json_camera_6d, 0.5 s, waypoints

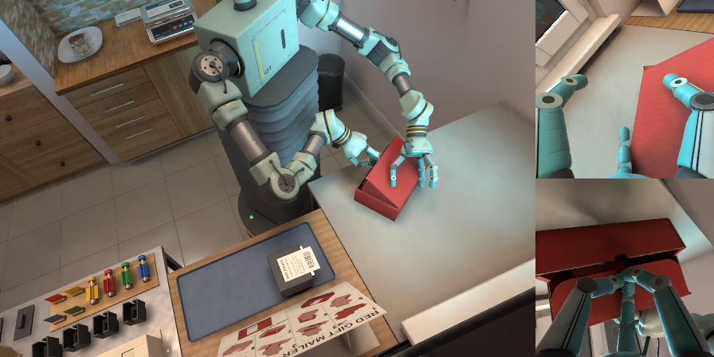R 374 -60 1084, 78 49 39, 61 -73 -29, 0, tips 0 -5 144, 10 -3 144, 4 4 140. L 479 16 1002, -2 100 -1, -98 -2 20, 116, tips 0 68 147, 56 -33 147, -56 -33 147. Base. Camera 1802, -16 -55 -82
{"right": {"position": [0.374, -0.060, 1.084], "rotation": [-0.143, -0.467, 0.872, 0.614, -0.733, -0.292], "gripper": 0.000, "thumb": [0.000, -0.005, 0.144], "index": [0.010, -0.003, 0.144], "middle": [0.004, 0.004, 0.140]}, "left": {"position": [0.479, 0.016, 1.002], "rotation": [-0.199, -0.014, -0.980, -0.980, -0.021, 0.200], "gripper": 0.116, "thumb": [0.000, 0.068, 0.147], "index": [0.056, -0.033, 0.147], "middle": [-0.056, -0.033, 0.147]}, "base": [0.000, 0.000, 0.000]}

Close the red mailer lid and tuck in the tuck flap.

{"right": {"position": [0.375, -0.055, 1.089], "rotation": [-0.146, -0.469, 0.871, 0.616, -0.732, -0.291], "gripper": 0.035, "thumb": [0.000, 0.019, 0.128], "index": [-0.024, -0.015, 0.118], "middle": [0.025, -0.014, 0.120]}, "left": {"position": [0.477, 0.018, 1.009], "rotation": [-0.260, -0.026, -0.965, -0.966, 0.009, 0.260], "gripper": 0.117, "thumb": [0.000, 0.070, 0.146], "index": [0.057, -0.033, 0.147], "middle": [-0.056, -0.033, 0.147]}, "base": [0.000, 0.000, 0.000]}
